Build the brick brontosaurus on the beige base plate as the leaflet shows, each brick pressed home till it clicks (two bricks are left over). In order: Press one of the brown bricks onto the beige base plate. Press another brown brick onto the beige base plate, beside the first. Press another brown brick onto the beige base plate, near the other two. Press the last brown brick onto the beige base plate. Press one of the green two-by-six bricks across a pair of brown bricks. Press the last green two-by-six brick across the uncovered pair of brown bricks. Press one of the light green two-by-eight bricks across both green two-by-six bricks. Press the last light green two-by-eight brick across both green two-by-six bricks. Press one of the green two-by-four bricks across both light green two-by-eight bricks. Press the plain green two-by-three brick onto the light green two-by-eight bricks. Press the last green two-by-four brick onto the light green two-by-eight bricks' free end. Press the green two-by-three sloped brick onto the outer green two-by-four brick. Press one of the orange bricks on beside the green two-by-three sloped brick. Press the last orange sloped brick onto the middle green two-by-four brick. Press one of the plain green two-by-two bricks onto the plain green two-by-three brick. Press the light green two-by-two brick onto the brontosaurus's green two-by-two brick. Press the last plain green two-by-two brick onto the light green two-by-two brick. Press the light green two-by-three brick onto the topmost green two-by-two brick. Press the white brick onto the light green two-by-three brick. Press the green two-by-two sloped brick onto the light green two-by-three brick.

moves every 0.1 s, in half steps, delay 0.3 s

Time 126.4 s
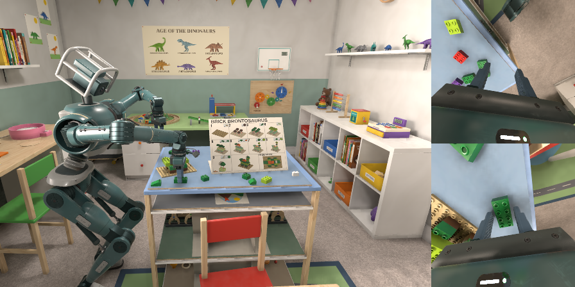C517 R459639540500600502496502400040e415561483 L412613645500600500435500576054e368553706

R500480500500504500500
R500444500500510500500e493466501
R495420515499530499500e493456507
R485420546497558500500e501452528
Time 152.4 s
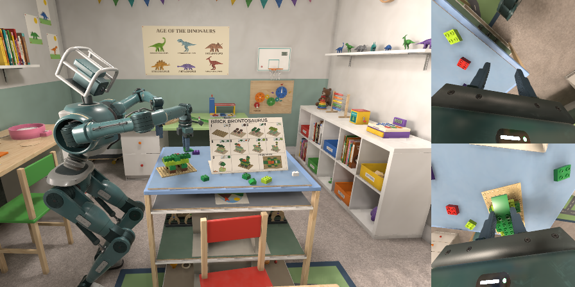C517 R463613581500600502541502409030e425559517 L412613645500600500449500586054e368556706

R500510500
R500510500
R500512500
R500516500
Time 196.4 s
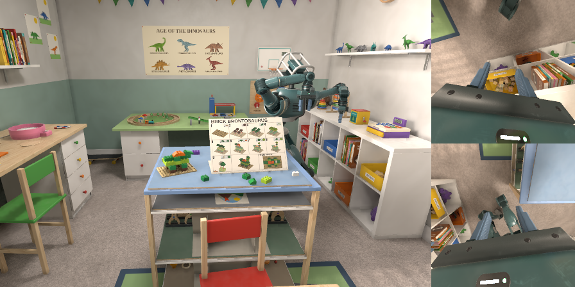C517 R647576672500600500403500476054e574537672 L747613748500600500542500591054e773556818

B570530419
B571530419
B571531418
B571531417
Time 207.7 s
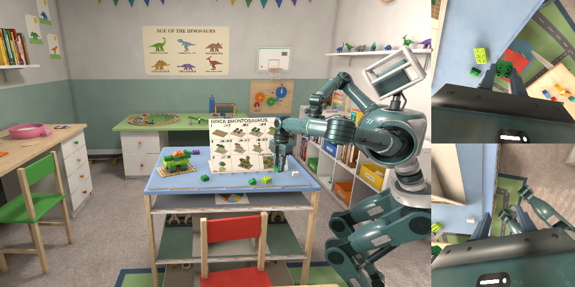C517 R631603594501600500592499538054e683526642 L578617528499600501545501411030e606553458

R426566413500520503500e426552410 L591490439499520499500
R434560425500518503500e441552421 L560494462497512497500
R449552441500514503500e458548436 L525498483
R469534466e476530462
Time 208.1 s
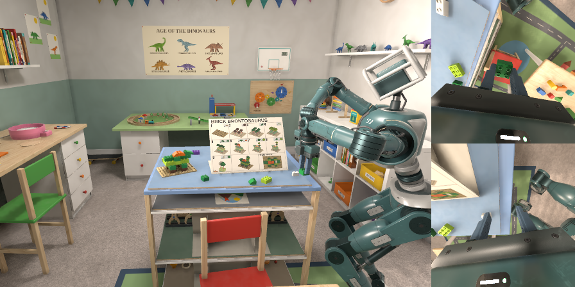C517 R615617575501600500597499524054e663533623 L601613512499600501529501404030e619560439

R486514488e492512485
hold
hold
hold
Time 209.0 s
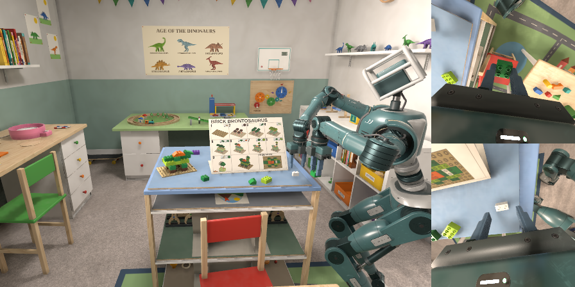C517 R604628562500600500599500515054e654543609 L608612507500600499524499403030e624564434

R499534499e491526505
R500524500e492524510
R500514500e495518510
R500506500
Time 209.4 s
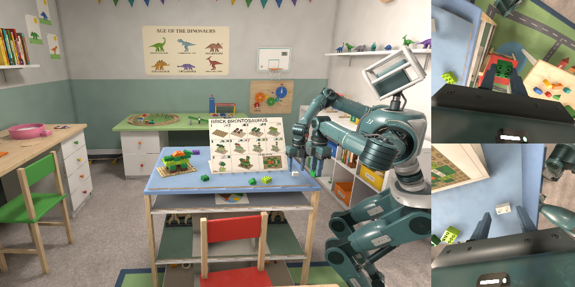C517 R603634562499600498599501511054e652546609 L608613507500600499524499403030e624564434

hold
hold
R500500500499500501460
R500500500499500501460
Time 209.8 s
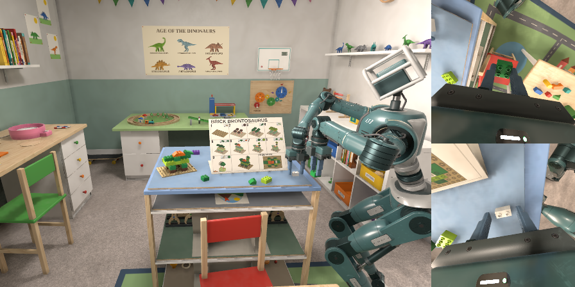C517 R603637562499600498599501511054e651550610 L608613507500600499524499403030e624563434

R500500500500500500460
R500500500500500500460
hold
hold
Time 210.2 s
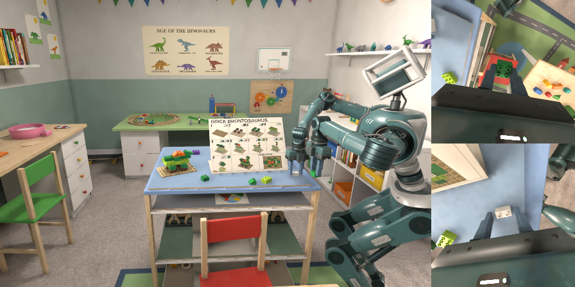C517 R603637562499600498599502510040e651550611 L608613507500600499524499403030e624563434

R500498500 L501498501
R500466500501502499500 L508478515500502500500
R503428503 L516454529501506499500
R525422531500508500500 L522432542503508500500
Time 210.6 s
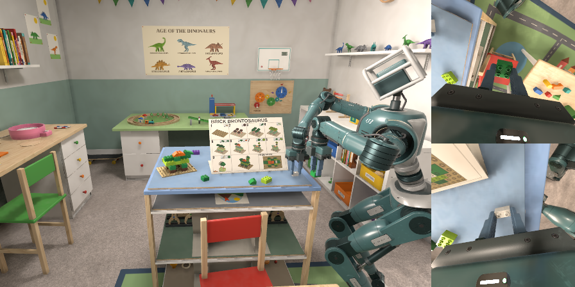C517 R603637562499600498599502510030e651550611 L608613507500600499524499403030e624563434

R556442568500512500500 L526420549500508500500
R573460593501514499500e564440585 L524422551500506500500
R582474602501514499500e572446586 L523434544500506500500
R584482602501516499500e581456586 L516460526501504499500
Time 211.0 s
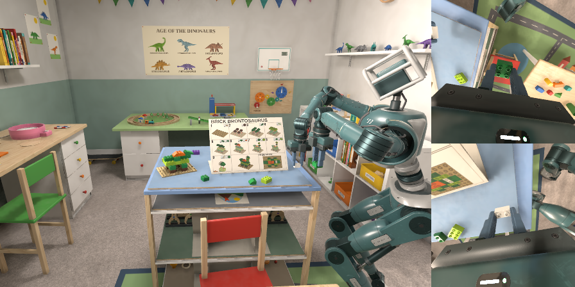C517 R607625566499600498600502507030e654544614 L612602514500600501520501402030e620558438

R587484602501516499500 L505484512
R587484602500516497500
R586486603500516497500
R586486603501514499500
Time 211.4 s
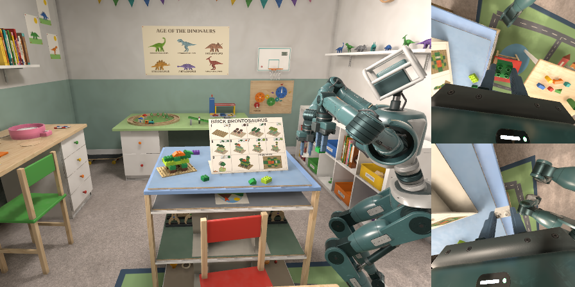C517 R624619587498600498600502496030e670532633 L616590522500600500516500401030e617547447

R586486600503514497500e616528586
R586488600503514497500e623560591
R584490602501516499500e631580581
R578490594501514499500e626582561
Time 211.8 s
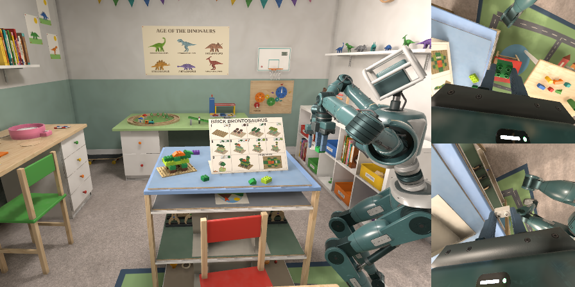C517 R642616608498600499599502486030e691530651 L616590522500600501516501401030e617547447

R567492582501512499500e607578538
R544496552
R519500521
hold
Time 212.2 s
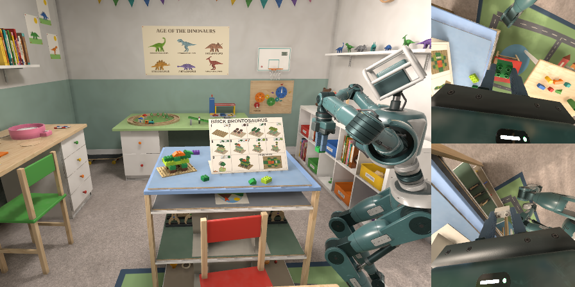C517 R659613628498600499597501476030e719544668 L616590522500600501516501401030e617547447

hold
hold
hold
B500499499
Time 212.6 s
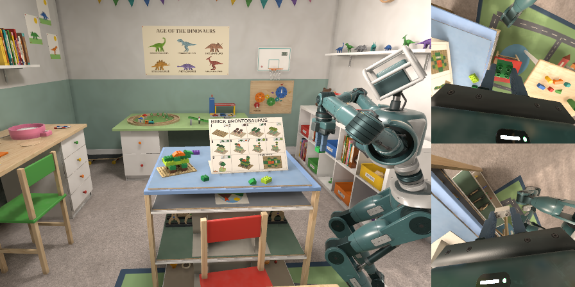C517 R663613632499600500597501474030e728551670 L616590522500600500516500401030e617547447

B503497493
B507493483
B512487471
B516481459
L501500501 B519476449
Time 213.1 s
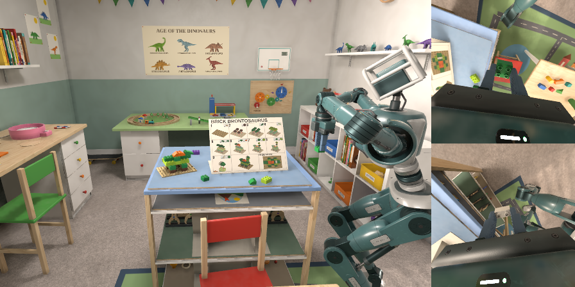C517 R664613634499600500596501472030e728551670 L616590524500600501515501401030e616547448

B522473440
B525469433
B527466427
B529464423
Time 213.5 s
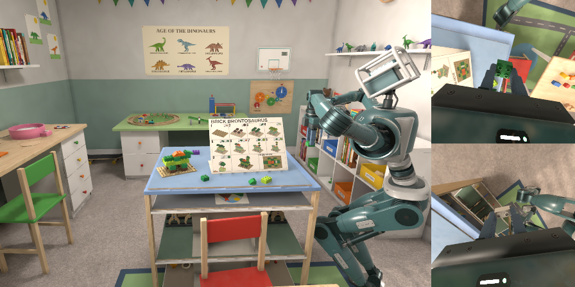C517 R675613650499600500592501460030e741551677 L612590547500600500502500400030e604547468

B529464420
B529463420
B529463421
B528465425
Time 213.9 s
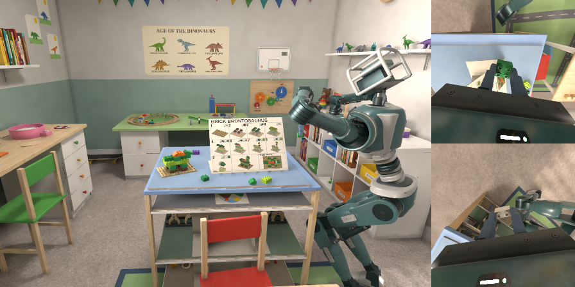C517 R696613673499600500581501441030e766551685 L613590586500600500480500402030e589547510

B526468429
B524471436
B521475444
B517479454
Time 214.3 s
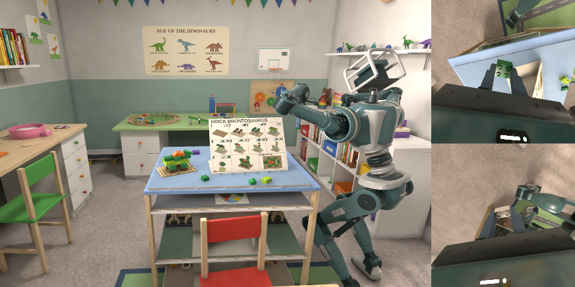C517 R724613692499600500565501424030e795551687 L623590626500600500459500409030e582547558

B513484464
B510489476
B505495487
hold
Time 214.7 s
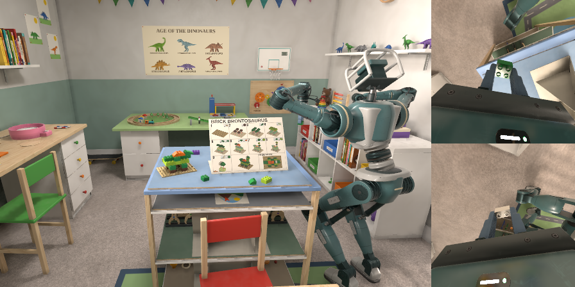C517 R745613700499600500553501415030e816551684 L635590651500600500445500417030e584547593

hold
hold
hold
hold
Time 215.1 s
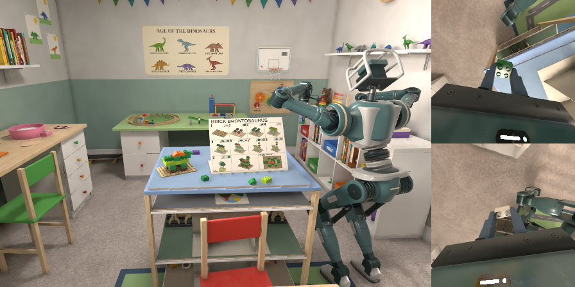C517 R750613701499600500550501413030e822551683 L638590656500600500442500419030e586547603

hold
B501500501
B504498503
B509496506
B514493510
B519492514
